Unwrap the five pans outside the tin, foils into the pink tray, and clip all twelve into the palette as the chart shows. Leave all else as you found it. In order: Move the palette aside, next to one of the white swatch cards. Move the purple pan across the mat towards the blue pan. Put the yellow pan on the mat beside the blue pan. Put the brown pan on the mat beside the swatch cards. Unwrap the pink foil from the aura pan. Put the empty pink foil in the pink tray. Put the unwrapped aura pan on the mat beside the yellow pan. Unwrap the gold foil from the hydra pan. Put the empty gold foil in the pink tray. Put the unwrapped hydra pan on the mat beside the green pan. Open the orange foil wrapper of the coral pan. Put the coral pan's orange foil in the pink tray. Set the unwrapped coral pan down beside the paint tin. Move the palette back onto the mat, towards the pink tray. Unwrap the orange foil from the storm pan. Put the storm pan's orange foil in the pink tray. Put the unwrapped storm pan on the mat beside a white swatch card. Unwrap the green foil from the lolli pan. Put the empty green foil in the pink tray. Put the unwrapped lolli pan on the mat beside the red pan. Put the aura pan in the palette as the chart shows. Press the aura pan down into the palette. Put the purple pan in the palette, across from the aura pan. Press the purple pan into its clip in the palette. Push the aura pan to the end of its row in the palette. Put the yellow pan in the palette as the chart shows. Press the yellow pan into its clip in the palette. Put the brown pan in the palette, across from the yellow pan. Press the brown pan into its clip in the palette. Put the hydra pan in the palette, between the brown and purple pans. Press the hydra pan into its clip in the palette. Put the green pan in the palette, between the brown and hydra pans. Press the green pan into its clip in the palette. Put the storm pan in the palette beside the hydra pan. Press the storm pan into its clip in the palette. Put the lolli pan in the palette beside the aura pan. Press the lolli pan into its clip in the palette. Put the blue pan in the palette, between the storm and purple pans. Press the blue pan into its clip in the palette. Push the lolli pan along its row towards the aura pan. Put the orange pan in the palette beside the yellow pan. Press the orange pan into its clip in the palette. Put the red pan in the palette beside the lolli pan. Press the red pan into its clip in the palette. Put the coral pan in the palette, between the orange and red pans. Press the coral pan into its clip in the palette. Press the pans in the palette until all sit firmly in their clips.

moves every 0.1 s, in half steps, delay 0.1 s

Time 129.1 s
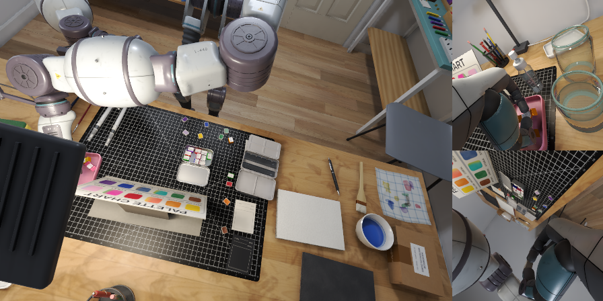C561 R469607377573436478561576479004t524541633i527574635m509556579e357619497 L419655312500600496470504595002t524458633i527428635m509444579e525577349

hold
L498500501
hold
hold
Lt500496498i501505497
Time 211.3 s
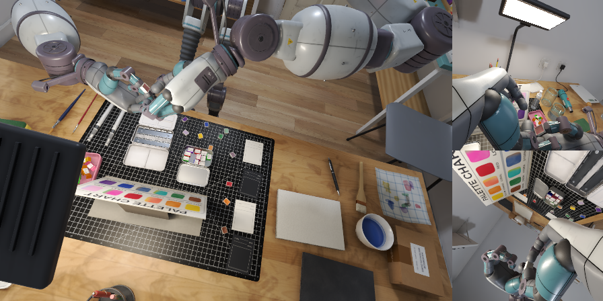C561 R473599339574436479561577480004t524541633i527574635m509556578e361620458 L473599334426565517523501597011t524464634i526420636m509446593e633568374

R501496486 L486512503
hold
L498500501
hold
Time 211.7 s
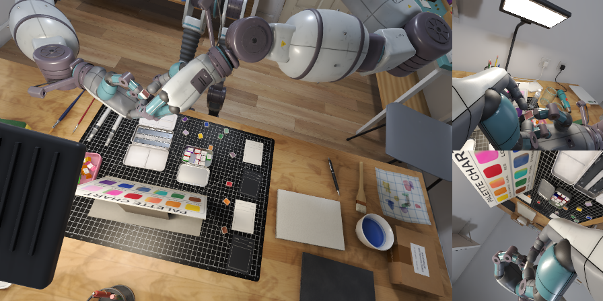C561 R474598335574436479561577480004t524541633i527574635m509556578e362620454 L471601335425564516522500598011t524464634i526420636m509446593e632571373

Lt500498500i500502500
Lt500495500i501505500
Li501505500
Li501505500
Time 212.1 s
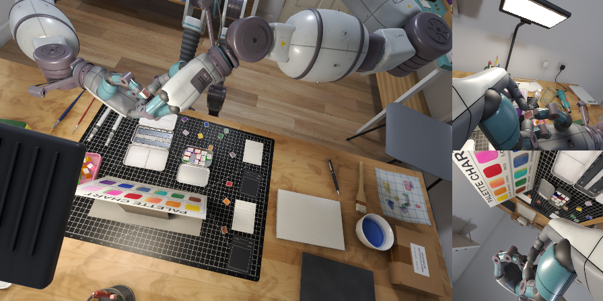C561 R474598335574436479561577480004t524541633i527574635m509556578e362620454 L471601335425564516522500598008t524462634i526422636m509446593e632571373

Lt500502500i500505500
Li500505500
Li500505500
Li500503500
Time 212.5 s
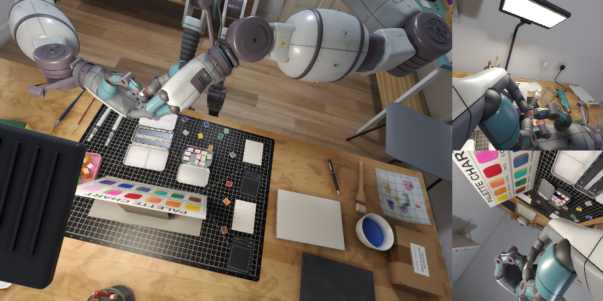C561 R474598335574436479561577480004t524541633i527574635m509556578e362620454 L471601335425564516522500598005t524462634i527428636m509446593e632571373

Lt500496499i500502499m500500499
Li500501498m500500496
hold
Lt500496499i500503499m500500496
Lm500500496
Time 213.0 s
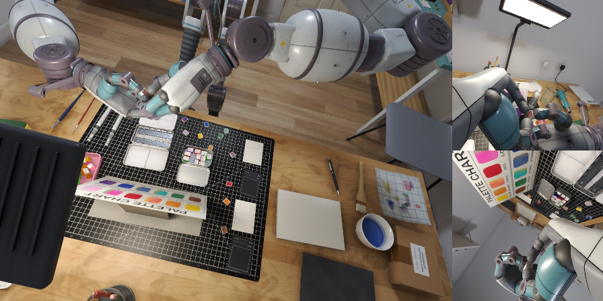C561 R474598335574436478561577480004t524541633i527574635m509556578e362620454 L471601335425564516522500598003t524461633i527429635m509445590e632571373

Lm500500496
Li501503498m500500497
Rt500505498i501495497
Rt500502499i500498499
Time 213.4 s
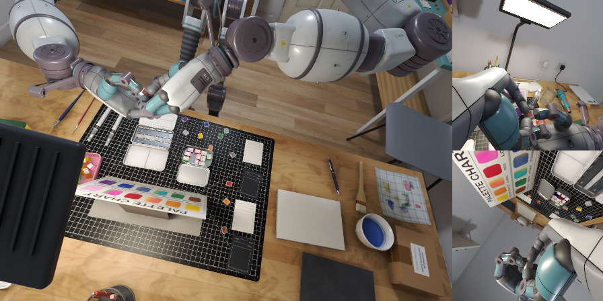C561 R474598335574436478561577480004t524541633i527574635m509556578e362620454 L471601335425564516522500598002t524460634i527430636m509445585e632571373

Rt500499500i500501500
hold
Rt501499500i500501500
Rt501499500i500501500
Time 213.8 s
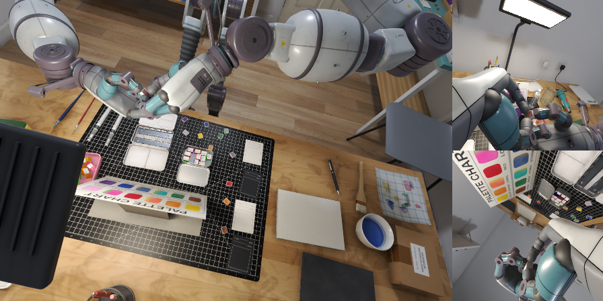C561 R474598335574436479561577480005t524540634i527575635m509556578e362620454 L471601335425564516522500598002t524460634i528430635m509445585e632571373

Rt500497500i499503500
Rt500497500
Rt500498500i500502500m500499502
Rm500499507
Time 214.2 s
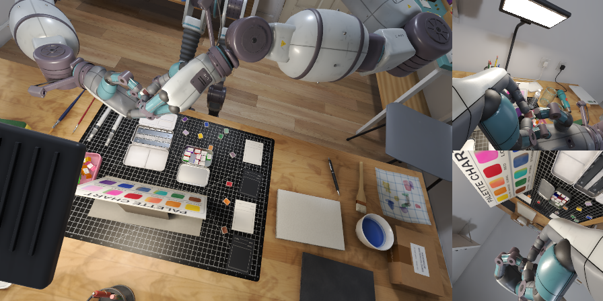C561 R474598335574436479561577480009t524538634i526578636m509556578e362620454 L471601335425564516522500598002t524460634i528430635m509445585e632571373

R498502501m500499511 L502498499
R487512505t500501500m500499509 L514488497501502497500
R473524508498500501500m500500507 L530482493499504494500
R460526511490498503500 L543500487495506487500t501497498i500503499m500500499
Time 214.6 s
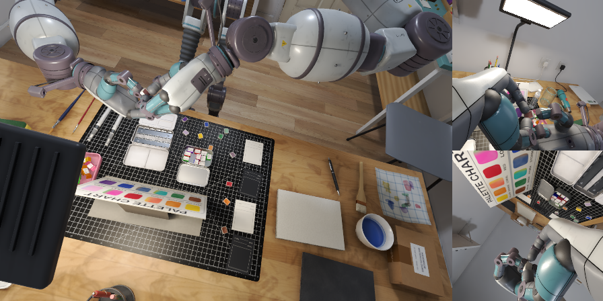C561 R473599336574436479561577480009t524537634i526579636m509554588e362620455 L472600334425564517522500598002t524460634i528430635m509445585e632570373

R456522511479494507500m500501503e498502517 L553528480491510480500e528466517
R452516508472492511500 L559554474488512475500e525468516
R450514505467490514500 L563570470486514474500
R451516506464490513500 L561578471486514471500t501496499m500500499
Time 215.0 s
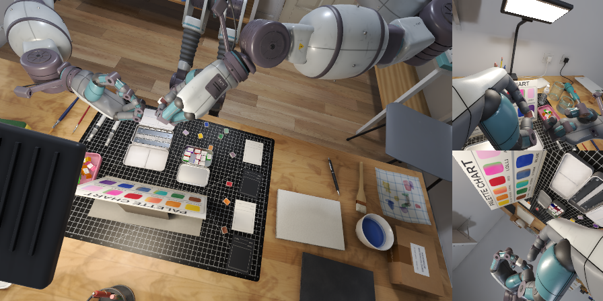C561 R464603338577437489558577472008t524538633i526579636m509555593e361620459 L482604331435574517528503596002t524460633i527430635m509445584e638563377

R449512507464488513500 L564578471486514471500t501495499i501504499m500499498
R450512509466488512500 L562576472485514469500t501495498i501504498m500499497
R450510509464490513500 L563578474485514469500t501494498i501505498m500499497e508490507
R452512508464490513500 L562578472486516471500m500500497e505492504
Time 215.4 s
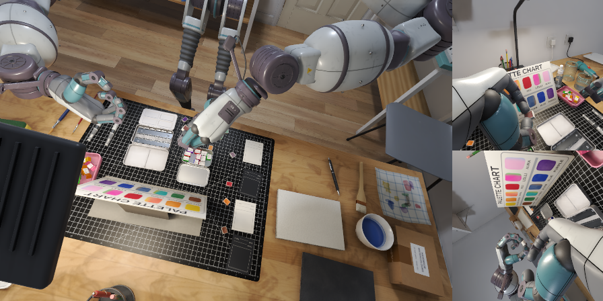C561 R454607341583445510554573458008t524538634i526579636m509555593e361621459 L496621325453587514539506592002t524460633i527430636m509445582e641562380

R450510509465488515500 L564578471486516471500e505496504
R452510508465488515500 L563578474485514469500e501500502
R450510509464488513500 L563578474484514470500
R450510509464490513500 L561578473485514472500
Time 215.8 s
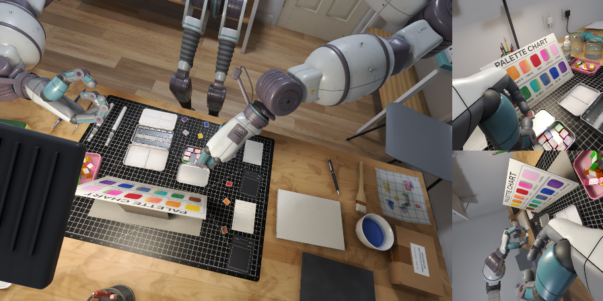C561 R444610344586458528550566444008t524538634i526579636m509555593e361619457 L510638319474596509550506586001t524459633i527430636m509445579e642561381

R451510511465490515500 L558580477487512473500
R453508510467488514500 L539574483489510476500
R456510511467488514500 L523568492490508482500e488518491
R459510509469490510500e492488493 L508554498492506490500e488516491
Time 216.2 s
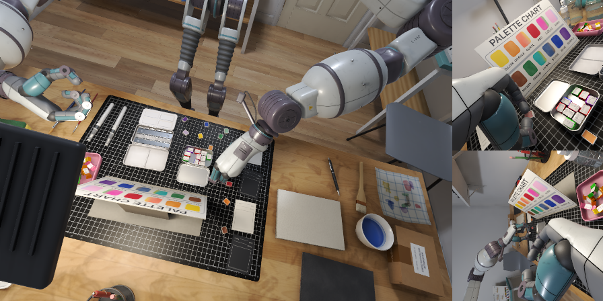C561 R434612346587476543549555432008t524538634i526579636m509555593e360618456 L522654314492600501559504581001t524459633i527430636m509445579e642564381

R465506508474492510500 L502536499494502494500t500496498i500504498
R474502507482494508500 L498520501t500498499i500502499m500500501
R482502505487496505500 L500508500m500500503
hold
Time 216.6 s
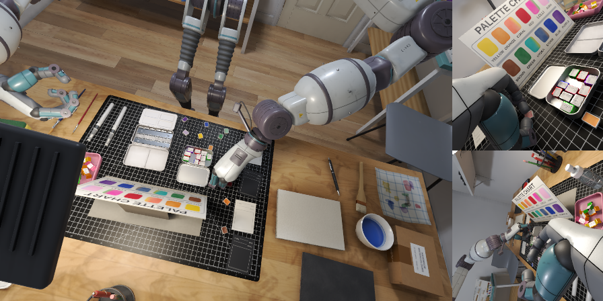C561 R426615348585490551550545426008t524538634i526579636m509555593e358615455 L523662313497600497561504579002t524459633i527430636m509445579e639567379

R497502499498498501500 Lt501497499i501503499
Lt501496498i501504498
Lm500500499
Ri500501500 Lt501495499i501505498m500500498
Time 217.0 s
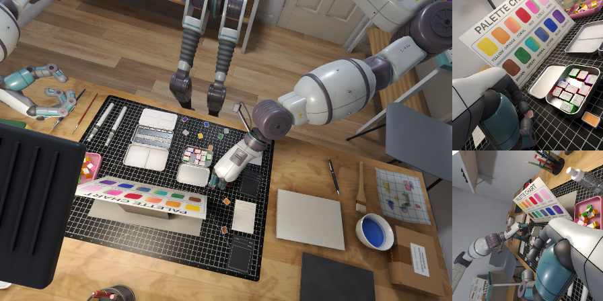C561 R425615349585493553550543425008t524538634i526579636m509555593e358615454 L523663313497600497561504579002t524459633i527430636m509445582e640567379

Rt515505503i499511504m499500506 Lt501495499
Rt543526499i499543511m498513539 Lm500500498
Rt557548486i504572502m496566561 Li500505498
Rt544564468i506577484m498620534
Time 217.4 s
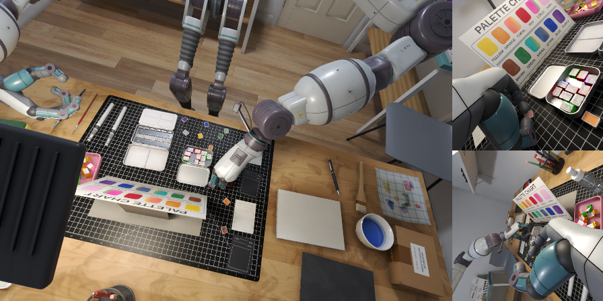C561 R425615349585493553550543425011t554551637i525607646m507558619e358615454 L523663313497600497561504579001t524459633i528430636m509445579e640567379

R500500500t511566458i510550478m500619492
Rt491547466i508520486m501571470
Rt493521481i506509491m501514490
Rt498500501i499493508m500494505
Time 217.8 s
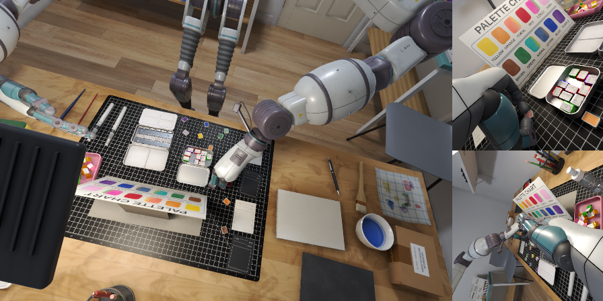C561 R425615349585493553550543425034t580624592i535671626m506686630e358615454 L523663313497600497561504579001t524459633i527430636m509445579e640567379

Rt496482513i490456528m499445525
Rt484465519i488414534m500392503
Rt469452511i493404518m502386458
Rt458447498i499435502m503429444
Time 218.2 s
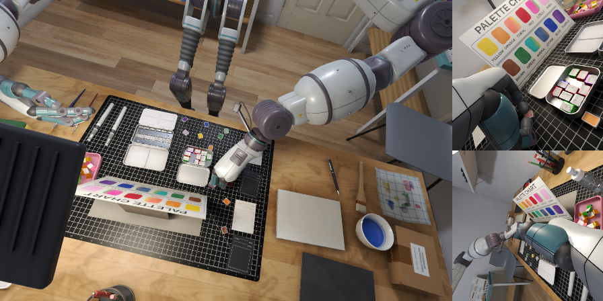C561 R425615349585493553550543425000t569601608i524612658m505598650e358615454 L523663313497600497561504579001t524459633i527430636m509445579e640567379

Rt470465492
Rt481480492m501496489
Rt494496495m500499493
Rt498498499m500500494 Lt501497499i501504498
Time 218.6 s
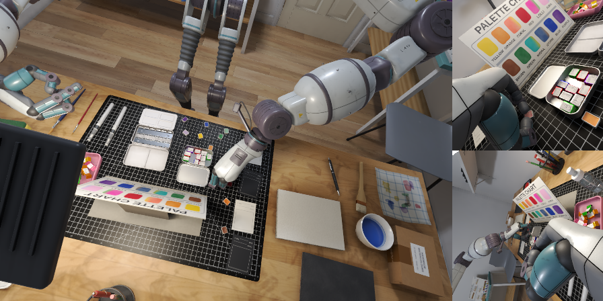C561 R425615349585493553550543425000t533557601i525566655m508554599e358615454 L523663313497600497561504579001t524459633i527430636m509445579e640567379

Rt497498499i501494498 Lt500499500i500501500
Lt500501500i500499500
hold
Ri500497499 Lt500501500i500499500
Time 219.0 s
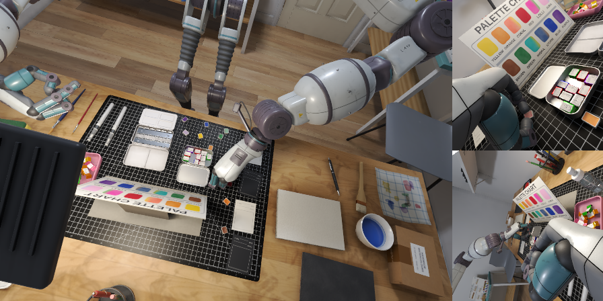C561 R425615349585493553550543425000t529555600i526560653m508554593e358615454 L523663313497600497561504579003t524460633i527429636m509445579e640567379

Lt500501500i500499500
Lt500503500i499497500
Lt501507501i499491500m500501504
Lt500506500i498489500m500501508
Li499491500m500502509
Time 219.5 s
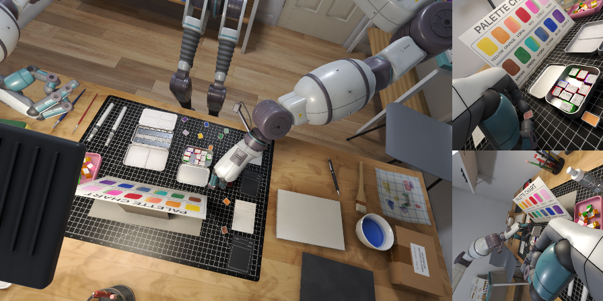C561 R425615349585493553550543425000t529555600i526558653m508554593e358615454 L523663313497600497561504579010t524464633i526424635m509445581e640567379

R500500500498500501500 L500498500i500495499m499500508
R500504500495498503500 L500484500t500497500i500501500m499499507
R500506500488496507500 L498466501501502502500t500499500i500502500m500499504
R498508501481494511500 L491452512t500497499i500504499m501500500
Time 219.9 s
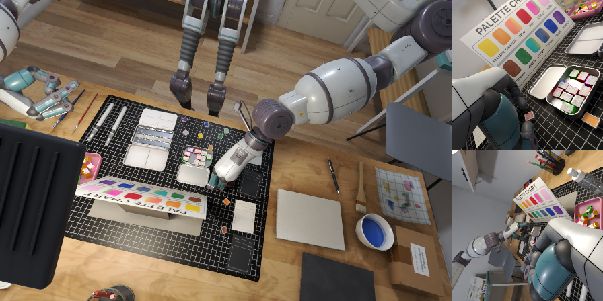C561 R425616349584495553550542424000t529555600i526558653m508554593e358615454 L523661313497600497561504579013t524466633i526418635m508446592e640566379

R499508503475492514500 L479448528502500504500t500500501i500501500m500500501
R499512503472490515500 L460462552503500505500t500501500
R499514503468490517500 L446480568505500504500t500499500i500501500m499500500e491504491
R499514503467490518500 L439492579505500504500t500499500i500501500m500500501e483510486
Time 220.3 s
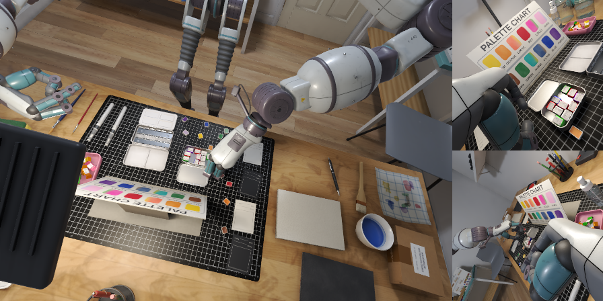C561 R425619349581513558551533421000t529555600i526558653m508554593e358614452 L517652321494600499561504579012t524465633i526420635m508446593e641564381

R499514503467488518500 L438492578505500504500t501500500m501500500
R499514503467488518500 L439494579505502504500t500498499i500502499m500500499
R499514503468490517500 L442494578505502504500t500501500i500499500m500499500
R499512503472492515500 L450492566t500498500i500501500m500500499
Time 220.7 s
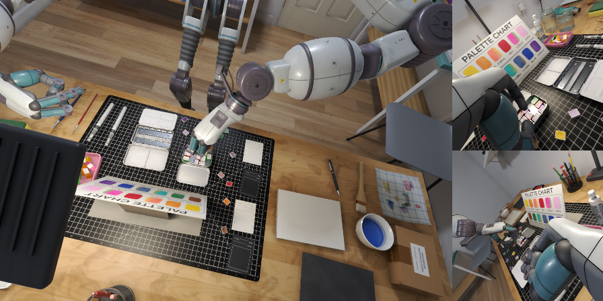C561 R424623350573537558554520418000t529555600i526558653m508554593e358613451 L505650337492600502561504579010t524464633i526421634m509446592e638567378

R500510504477492513500 L459494554502500504500t500497499i500503499m500500497e480514484
R499508503482494510500 L469496540502500504500t501495499i501505499m500501496
R499504503487496505500 L478498526t500500501i500499501m500500502
R500502500493498504500 L489498513m500500503
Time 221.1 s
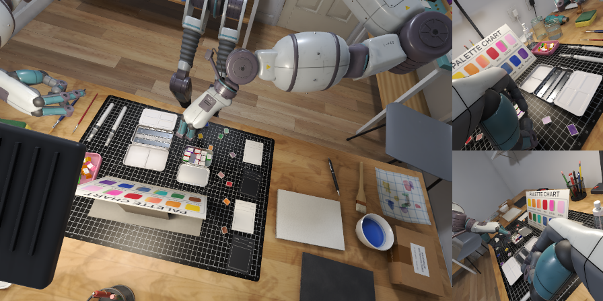C561 R424625350567551554557512419000t529555600i526558653m508554593e357613452 L497649348489599503561504579005t525461632i527424634m509446589e634571375

hold
R500500500
hold
L498502501
L493516504502498499500
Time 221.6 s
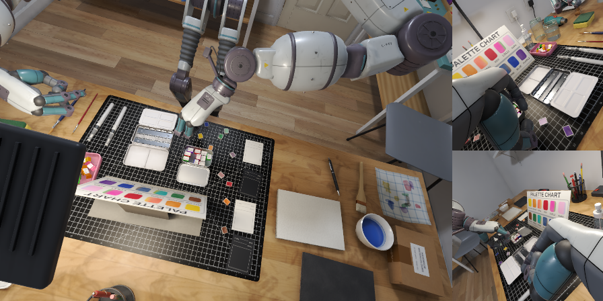C561 R424626350566553554557511419000t529555600i526558653m508554593e357613453 L496649349489599503561504579009t524463634i526421635m509446592e633572374

L488532507
L486546508503496501500
L486550508
L491544505e486526499
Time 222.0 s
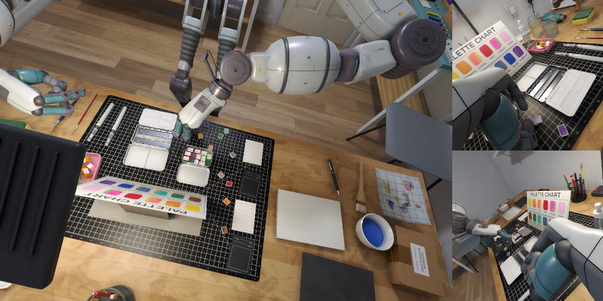C561 R424626350566553554557511419000t529555600i526558653m508554593e357613453 L494654350489599504560503580009t524463634i526421635m509446592e630576373

L495532503e490514499
L498516501
hold
hold
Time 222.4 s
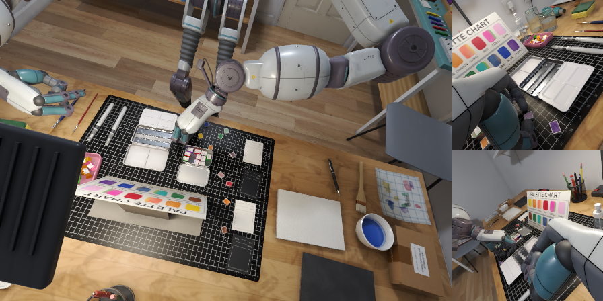C561 R424626350566553554557511419000t529555600i526558653m508554593e357613453 L493661351489599505559503580009t524463634i526421635m509446592e628579373

L500500500
Lt500497500i500502500
Lt500494500i501505500
hold
Li501505500
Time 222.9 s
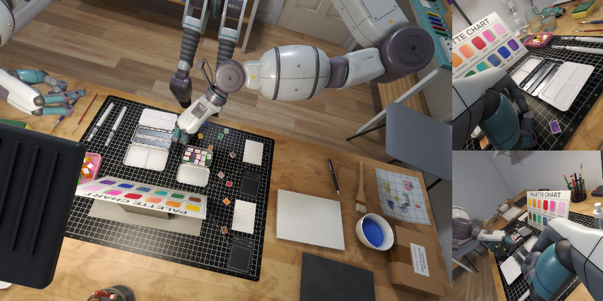C561 R424626350566553554557511419000t529555600i526558653m508554593e357613453 L493661350489599505559503581004t524459634i527424635m509446592e628580373

Lt500498500i500505500
Lt500498499i500505500
Lt500501499i500501499
Lt500499498i500502498m500500498
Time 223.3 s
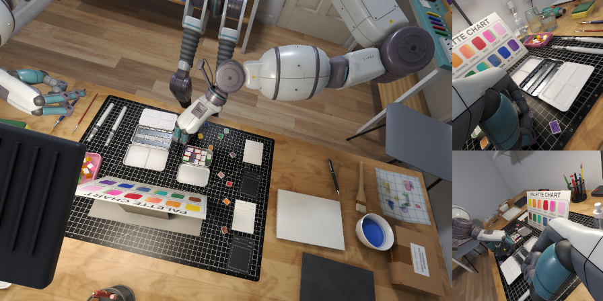C561 R424626350566553554557511419000t529555600i526558653m508554593e357613453 L493661350489599504559503580000t524457634i527428636m509446592e628580373

L500498500t500498498m500501496
R502502499495498503500 L500482500499504498500t500496499i500503499
R503504501488498507500 L498460501495510496500m500500496
R503506501483498511500 L493442499492516493500i501504499m500500496
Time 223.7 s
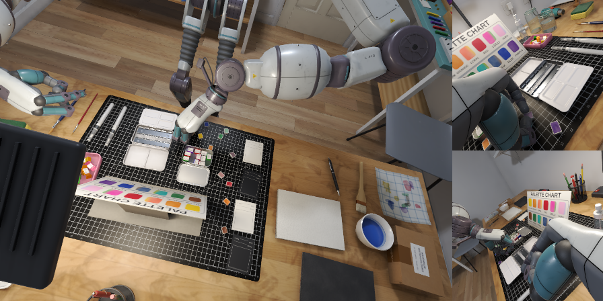C561 R424626350565555553558510419000t529555600i526558653m508554593e357613453 L493659350490599504561503579000t524457633i527428635m509447589e628579373

R503508501478496514500 L486434499491522491500t501496498m500500496e491452475
R504510503473496517500 L474434494490528490500m500500496
R505512502471496518500 L464440493487532489500i501504498m500500496
R505512502469496519500e487488521 L454456491485534490500
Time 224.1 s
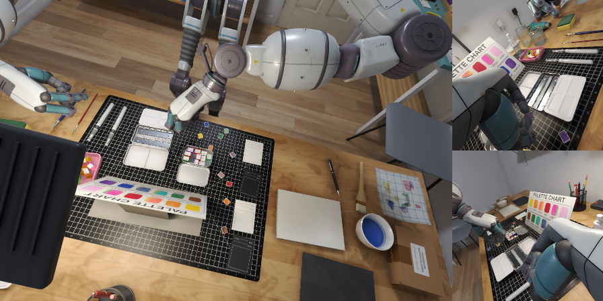C561 R424629350557569544559503419000t529555600i526558653m508554593e356612455 L490646349496600497574505568000t524457633i527429636m509446584e627570369

R505512502469494519500e487488521 L446470489486534492500m500499497
R504512503470496521500e488492525 L438486484484534493500
R506514503469496519500 L433496482484534495500
R506514503468496520500 L431500483484534495500m500499498e436486462
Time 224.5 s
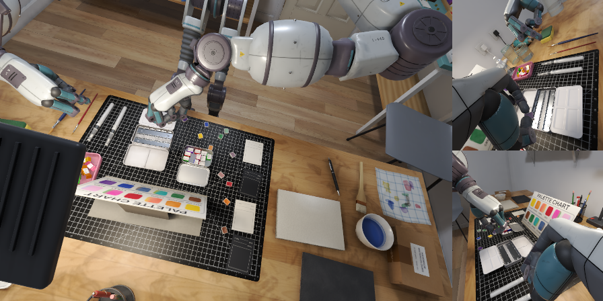C561 R425632350545584529562494422000t529555600i526558653m508554593e354610459 L478641346500599487588506547000t525457633i528429636m509445580e617564361

R506514503468494520500 L431500483484534495500e436480462
R506514503469494519500 L432500485483534494500
R506514503469496519500 L437506485484534495500
R505514504469496519500 L445518487483532498500
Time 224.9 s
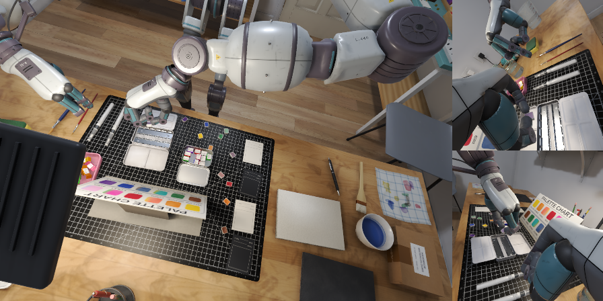C561 R426635350532594511567486427000t529555600i526558653m508554593e352610464 L464641343500597475597506523000t525457633i528429636m509444579e603561353

R505514504471496518500 L457534489484532500500
R506514503475496516500 L468542492484528500500e467512491
R505512502478496514500 L476540493487524501500e478510494
R504510503483498511500 L483532498489518501500e485510497
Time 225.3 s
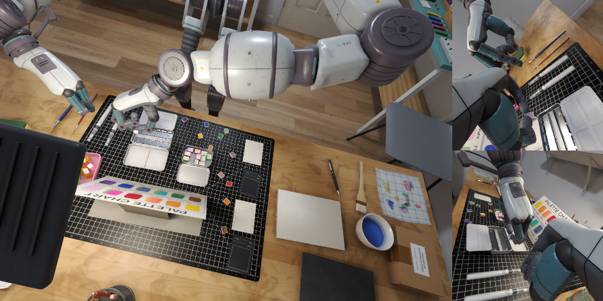C561 R426638349520598493571481432000t529555600i526558653m508554593e351610470 L455648340494593464600506501000t525457633i528429636m509444578e594561349

R501506502488498507500 L492524498494512501500
L495512498496506502500
R501500502498500501500
R500500500 L500500500
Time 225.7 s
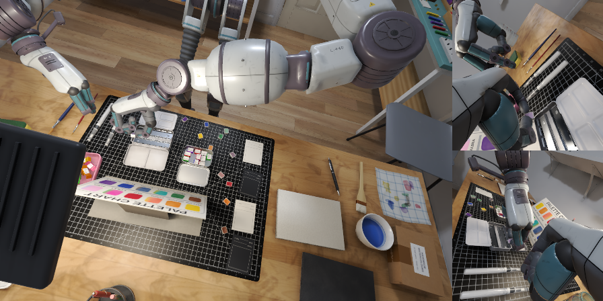C561 R426639349516598486572479434000t529555600i526558653m508554593e351610473 L453652340491592461600507493000t525457633i528429636m509444578e592563349

hold
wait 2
L500514500
L503528501502502499500
L503532501
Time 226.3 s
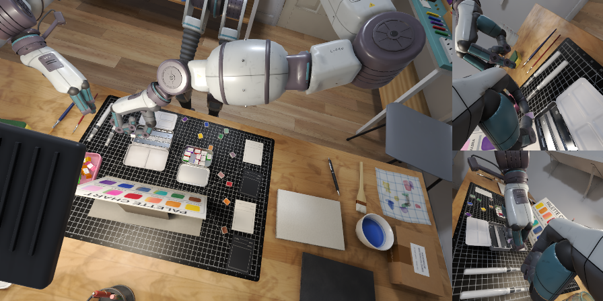C561 R426639349515598486572479434000t529555600i526558653m508554593e351610473 L453652340491592461600507494000t525457633i528429636m509444578e592564349

L502524499t500496499i500505497
L501516502
hold
hold
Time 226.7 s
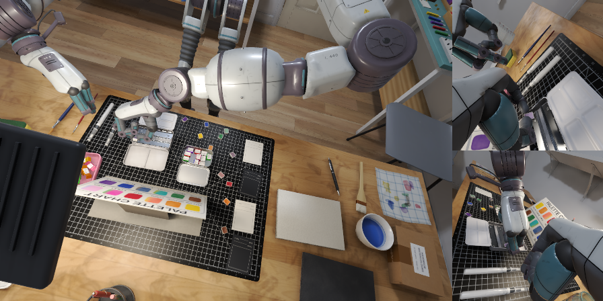C561 R426639349515598486572479434000t529555600i526558653m508554593e351610473 L454658340491592462599507493000t524458634i527429635m509444578e592567349

Lt501496499i501503499
Lt500499500i500501500
Lt500501500i500499500
hold
